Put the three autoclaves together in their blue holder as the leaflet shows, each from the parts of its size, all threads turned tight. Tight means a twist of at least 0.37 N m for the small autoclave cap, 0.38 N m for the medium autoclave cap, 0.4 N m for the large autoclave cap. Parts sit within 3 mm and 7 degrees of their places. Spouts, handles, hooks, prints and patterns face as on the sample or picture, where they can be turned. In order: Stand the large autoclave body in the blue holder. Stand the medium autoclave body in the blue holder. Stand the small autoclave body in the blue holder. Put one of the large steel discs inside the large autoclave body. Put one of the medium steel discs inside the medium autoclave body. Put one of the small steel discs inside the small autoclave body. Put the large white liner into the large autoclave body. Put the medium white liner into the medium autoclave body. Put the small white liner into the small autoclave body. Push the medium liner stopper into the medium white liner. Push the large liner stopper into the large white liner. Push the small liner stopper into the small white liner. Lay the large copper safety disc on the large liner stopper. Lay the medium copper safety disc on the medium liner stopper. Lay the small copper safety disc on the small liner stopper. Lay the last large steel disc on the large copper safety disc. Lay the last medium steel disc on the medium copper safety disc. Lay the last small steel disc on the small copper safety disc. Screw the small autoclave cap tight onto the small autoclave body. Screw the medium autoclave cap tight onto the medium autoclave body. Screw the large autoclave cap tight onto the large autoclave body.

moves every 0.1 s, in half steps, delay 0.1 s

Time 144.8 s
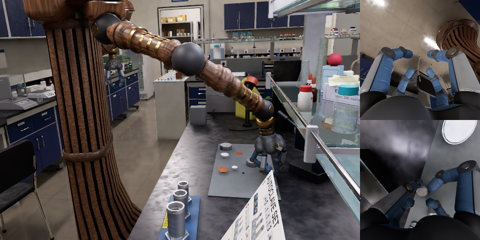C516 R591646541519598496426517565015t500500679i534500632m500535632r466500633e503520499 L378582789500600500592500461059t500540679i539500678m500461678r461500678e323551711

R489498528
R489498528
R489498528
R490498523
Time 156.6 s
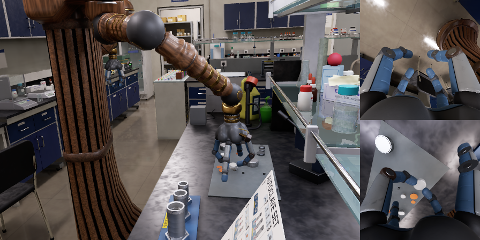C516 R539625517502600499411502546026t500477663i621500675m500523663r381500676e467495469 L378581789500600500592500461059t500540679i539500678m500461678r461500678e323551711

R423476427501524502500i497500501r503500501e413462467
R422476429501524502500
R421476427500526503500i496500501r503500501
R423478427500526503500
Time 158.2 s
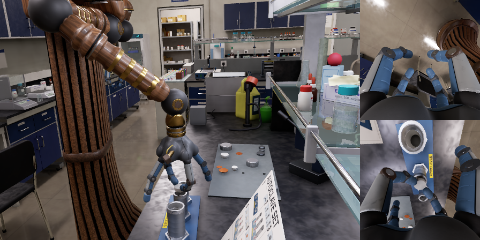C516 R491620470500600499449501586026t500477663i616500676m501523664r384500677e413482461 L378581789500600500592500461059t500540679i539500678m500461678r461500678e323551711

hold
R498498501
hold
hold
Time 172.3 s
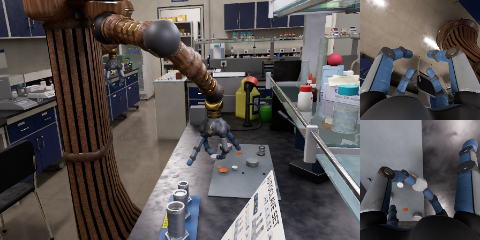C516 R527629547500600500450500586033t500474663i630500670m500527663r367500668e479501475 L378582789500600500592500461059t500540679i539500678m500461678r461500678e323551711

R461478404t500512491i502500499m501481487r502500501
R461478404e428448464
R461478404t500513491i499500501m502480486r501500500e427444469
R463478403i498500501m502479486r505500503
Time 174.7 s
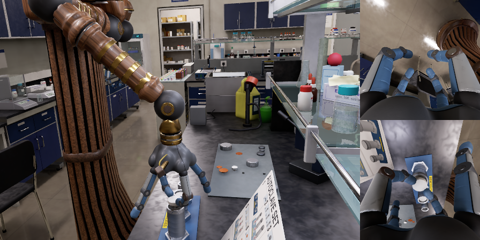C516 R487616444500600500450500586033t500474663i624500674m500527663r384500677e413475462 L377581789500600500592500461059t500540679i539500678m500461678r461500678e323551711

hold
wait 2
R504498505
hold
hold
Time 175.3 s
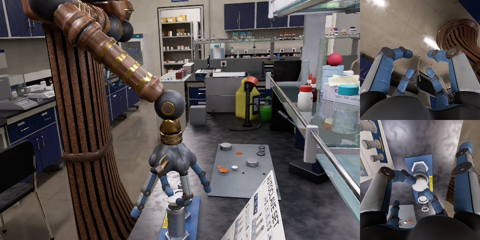C516 R488616444500600500450500586033t500474663i624500674m500527663r384500677e413475461 L377581789500600500592500461059t500540679i539500678m500461678r461500678e323551711

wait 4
R501502502
R501506502
R501508502
R500508500
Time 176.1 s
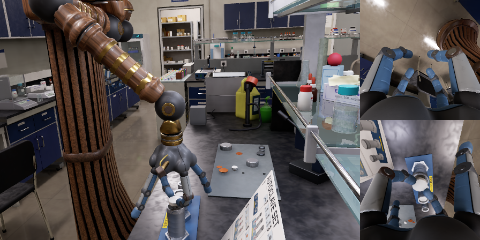C516 R488617444500600500450500586033t500474663i624500674m500527663r384500677e413476461 L377581789500600500592500461059t500540679i539500678m500461678r461500678e323551711

R498512501
R500514503
R502512503
R502508503
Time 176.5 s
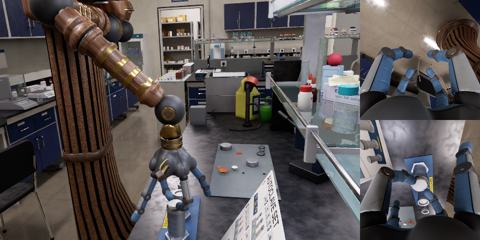C516 R488620444500600500450500586033t500474663i624500674m500527664r384500677e414479461 L377581789500600500592500461059t500540679i539500678m500461678r461500678e323551711

R500504503
Rt500513491i505500497m503479485
hold
hold
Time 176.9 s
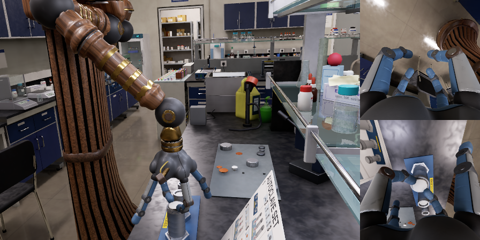C516 R487621444500600500450500586033t500474664i626500673m501527663r384500677e414479461 L377581789500600500592500461059t500540679i539500678m500461678r461500678e323551711

hold
R501500502500498500500t500510493m500484489
Rt500504498i499500500m500494497
R501498502500498500500t500499500i499500501m500501500
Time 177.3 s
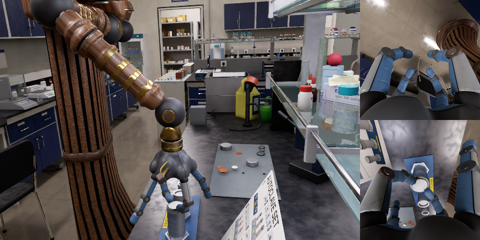C516 R488621444500600500449500586033t500474663i629500671m502527664r384500677e414480461 L377581789500600500592500461059t500540679i539500678m500461678r461500678e323551711

Rt500498500
R501494502t500497500m500503500
R500490503497502500500t500495500i506500496m500505500r490500495
R494492512489502496500t500495500i510500492m499505500r483500491
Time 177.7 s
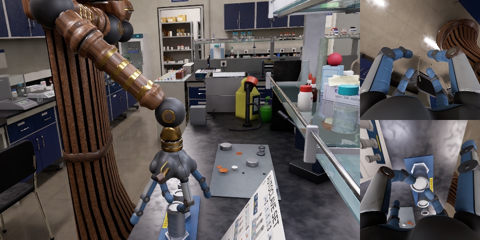C516 R487620444500600500449500586039t500470664i629500671m502529664r382500676e414479461 L378581789500600500592500461059t500540679i539500678m500461678r461500678e323551711

R488496521482502489500t500497499i509500494r481500489e489466506
R486500528478500487500r485500489
R486504528478500487500i505500496m499501499r489500491
R490512523479500486500i509500493r490500492
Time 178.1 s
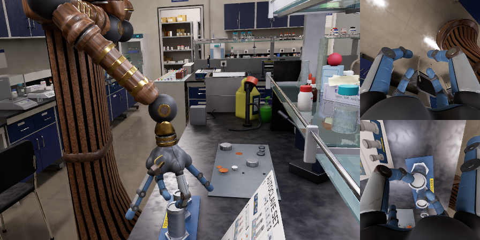C516 R485620448508599486450516585046t500467663i637500665m501533663r363500665e410473462 L377582789500600500592500461059t500540679i539500678m500461678r461500678e323551711

R495516514480500487500i508500493
R500520507487500492500
R502522503i504500496
R501524502
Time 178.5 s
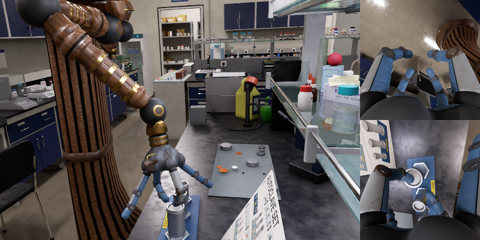C516 R484625450515596475452529583045t500468662i642500661m500533663r354500658e404481462 L377581789500600500592500461059t500540679i539500678m500461678r461500678e323551711

R501524502
R500530503
R498538504t500499505
R498536504t500498507
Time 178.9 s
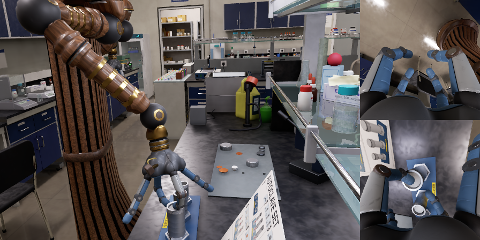C516 R485627449516595473452532582044t500469656i643500661m500533663r354500658e404484462 L377582790500600500592500461059t500540679i539500678m500461678r461500678e323551711

Rt500498510
Rt500497511
Rt500496512
Rt500496513
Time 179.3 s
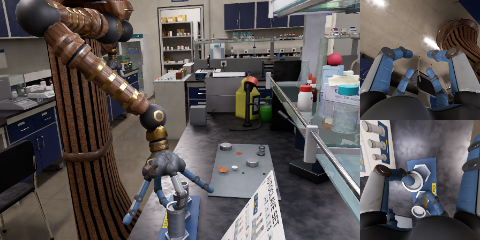C516 R485627449516595472452533582044t500469656i643500661m500533663r354500658e403485462 L377582790500600500592500461059t500540679i539500678m500461678r461500678e323551711

Rt500495514
R496530505t500494514
R496516505t500493514
R498498504t500493513
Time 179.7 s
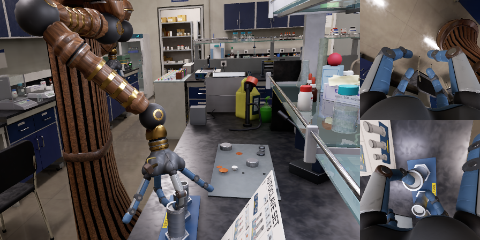C516 R485625450516595472452533582044t500469662i643500661m500533663r354500658e403484462 L377582790500600500592500461059t500540679i539500678m500461678r461500678e323551711

R500484500512500506500t500493511
R502474496517500510500
R509468488521500514500t500496502e548440501
R513464480524500515500t500503493e538460501
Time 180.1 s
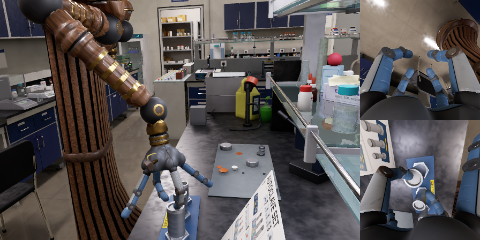C516 R485620449511598482451521584051t500462672i643500661m500533663r354500658e409473462 L377581789500600500592500461059t500540679i539500678m500461678r461500678e323551711

R516470478524500515500t500505491r500500499e532486499
R518480474526500515500t500503494e529510496
R515490484521500512500t500501498r498500498e524518495
R508494494
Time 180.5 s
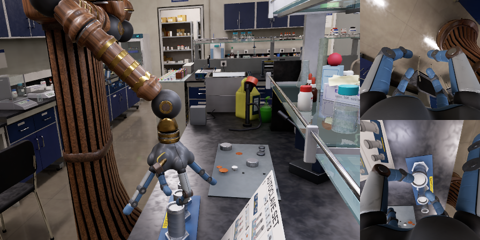C516 R487616444501600499450501586047t500467664i643500661m500533663r358500661e414473462 L377581789500600500592500461059t500540679i539500678m500461678r461500678e323551711

R503498500501500502500
R501498504t500501499
hold
hold
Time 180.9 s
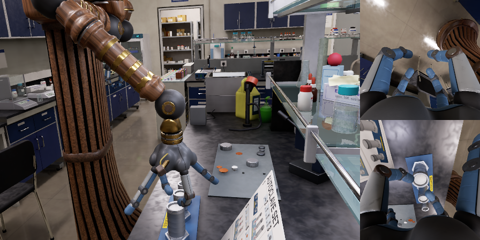C516 R488615444500600500450500586046t500467663i643500661m500533663r356500659e415473462 L377581789500600500592500461059t500540679i539500678m500461678r461500678e323551711

hold
hold
hold
R504490509500502500500t500502500i503500497m500497500r498500498
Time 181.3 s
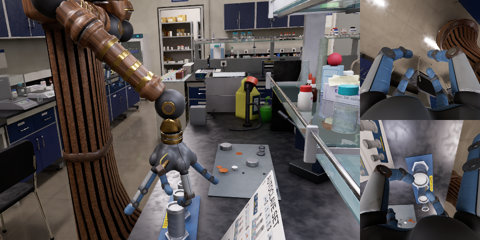C516 R488616444500600500450500586046t500468663i643500661m500533663r356500659e415473462 L377581789500600500592500461059t500540679i539500678m500461678r461500678e323551711

R511482522500504500500t500503500m500495500
R523484545500506500500
R537492567500508500500t500503500m500496500r498500498e538484501
R548498584500508500500t500503499m500498499r498500498e551484502
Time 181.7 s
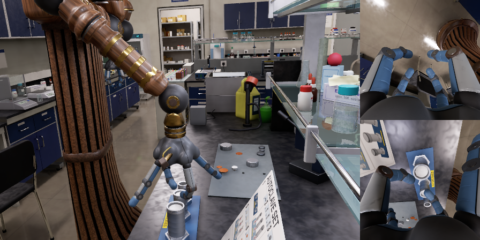C516 R493613453500600500454500589038t500471663i642500661m500528663r356500660e419470462 L377581789500600500592500461059t500540679i539500678m500461678r461500678e323551711

R552500593500508500500t500507496i501500499m500492495r501500500e558494501
R553500595500510500500t500502499i504500496m500498499r497500497e560496503
R553500595500510500500t500503498i502500498m500494497r499500499e562502503
R552502596501508502500t500499502i505500495m500501502r495500495e569506506
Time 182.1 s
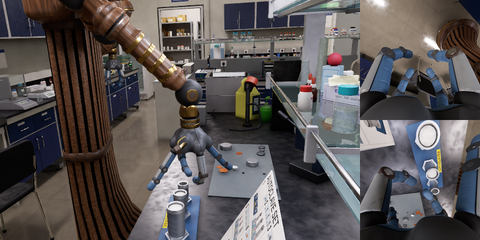C516 R504613474500600499461501592028t500475661i640500663m500523660r359500662e432469463 L378581789500600500592500461059t500540679i539500678m500461678r461500678e323551711

R552504596501508502500t500498502i503500497m500503503r497500497e553526501
R552508593502508499500i506500495r495500496e538548497
R552512593502508499500e551546502
R549516593500508500500i505500496e566536508
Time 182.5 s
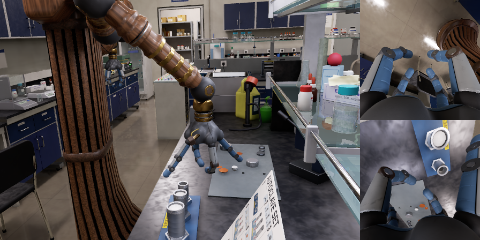C516 R517616497500600500467500595032t500474663i644500659m500526663r357500661e445476463 L378581789500600500592500461059t500540679i539500678m500461678r461500678e323551711

R550518595500508500500i503500497r496500496e575532514
R552522593500510500500
R552524593500510500500r497500497
R548528591500508500500r497500497
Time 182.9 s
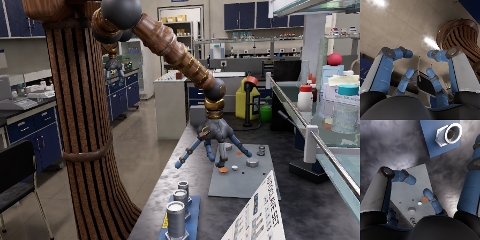C516 R527620515499600500474500597033t500473663i646500658m500526663r358500661e462485467 L378582789500600500592500461059t500540679i539500678m500461678r461500678e323551711

R547532590500508497500e575548531
R547536587500508497500e573548535
R547536587500508500500r497500497e575548541
R547536587500508500500
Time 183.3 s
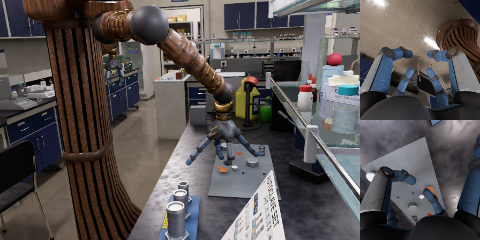C516 R538628534499600500480500598033t500473663i646500657m500526663r359500662e479496476 L378581789500600500592500461059t500540679i539500678m500461678r461500678e323551711

R546538588499508498500r497500497
R543536585500510497500r497500497
R540534577502508499500r497500497e558542551
R532530563500506500500r497500497e546538545
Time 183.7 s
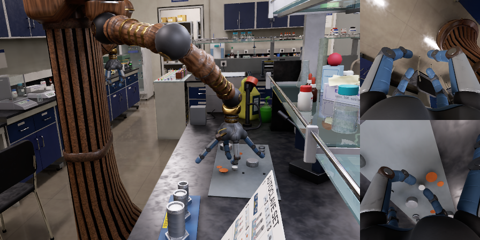C516 R549637553499600500487500599033t500473663i646500657m500526663r361500663e494508487 L378582789500600500592500461059t500540679i539500678m500461678r461500678e323551711

R525526546499504498500r497500497e531534535
R513522528500502497500r497500497e520520523
R504516512r496500496e508512511
R500508503
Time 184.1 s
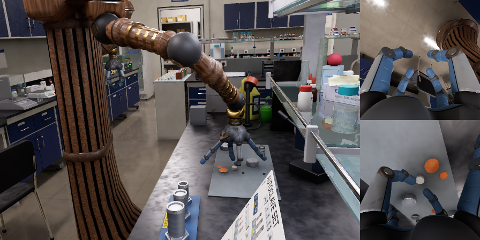C516 R552642560499600500489500599033t500473663i646500657m500526663r363500665e499513493 L378582790500600500592500461059t500540679i539500678m500461678r461500678e323551711

Rr494500495
hold
hold
Rr495500496
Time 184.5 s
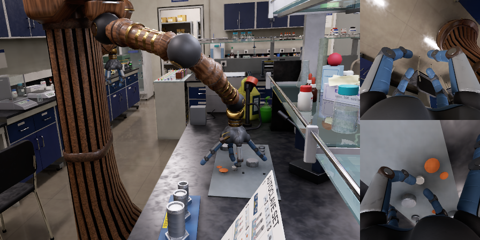C516 R552642560500600500489500599033t500473663i646500657m500526663r361500664e499513493 L378582790500600500592500461059t500540679i539500678m500461678r461500678e323551711

Rr495500496
R496498498r495500496
Rr496500496
Rr497500497
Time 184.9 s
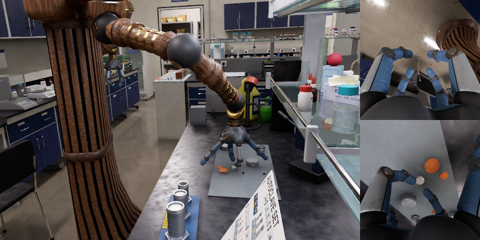C516 R552642560500600500489500599033t500473663i646500657m500526663r356500660e499513493 L378582790500600500592500461059t500540679i539500678m500461678r461500678e323551711

hold
hold
hold
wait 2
R496510498
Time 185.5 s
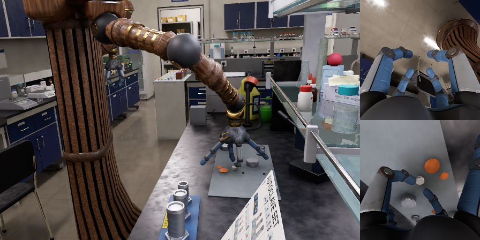C516 R552643560500600500489500599033t500473663i646500657m500526663r354500658e499513493 L378582790500600500592500461059t500540679i539500678m500461678r461500678e323551711

R496522498
R497524500
R498518501
hold
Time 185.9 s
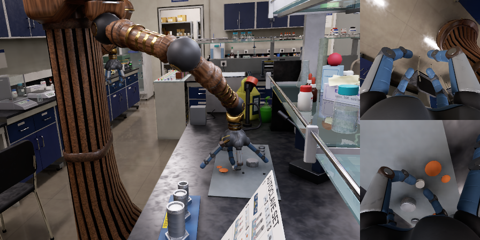C516 R552647560500600500489500599033t500473663i646500657m500526663r354500658e499517494 L378582790500600500592500461059t500540679i539500678m500461678r461500678e323551711

R497500500
hold
hold
hold
Rt500505500m500495500
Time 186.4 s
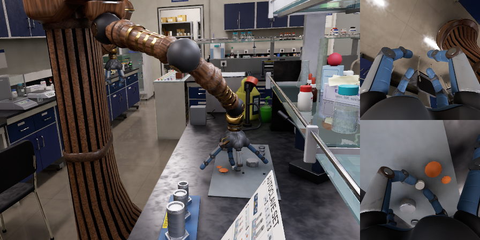C516 R552647560500600500489500599033t500473663i646500657m500526663r354500658e499517494 L378582790500600500592500461059t500540679i539500678m500461678r461500678e323551711

hold
Rt500505500m500495500
Rt500505500m500495500
Rt500505500m500495500
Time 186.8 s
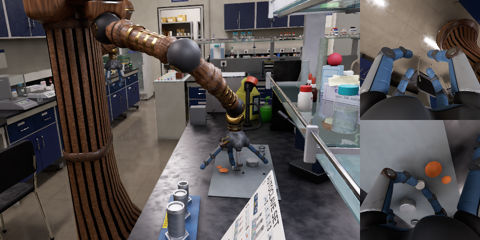C516 R552647560500600500489500599021t500480663i646500657m500520663r354500658e499517494 L378582790500600500592500461059t500540679i539500678m500461678r461500678e323551711

Rt500505500m500495500
Rt500502498i499500501m500495497r501500501
Rt500507494i494500505m500488491r506500505
Rt500512490i493500506m500481485r508500506
